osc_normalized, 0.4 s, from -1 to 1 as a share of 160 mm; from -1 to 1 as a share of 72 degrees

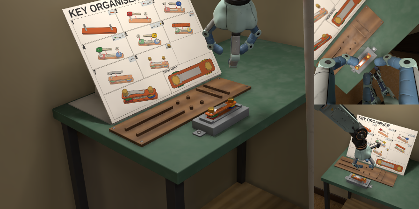R 414 -293 154, 24 -18 -95, -95 -24 -19, 40, tips 0 -28 133, 24 14 132, -24 14 132. Base. Camera -171 484 495, 67 -61 -43, -70 -71 -6

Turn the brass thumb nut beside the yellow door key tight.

[-0.075, 0.049, 0.411, -0.130, -0.170, 0.000, 0.44, 0.000, 0.000, 0.000, 0.000, 0.000, 0.000, 0.000, 0.000, 0.000, 0.000, 0.000, 0.000]
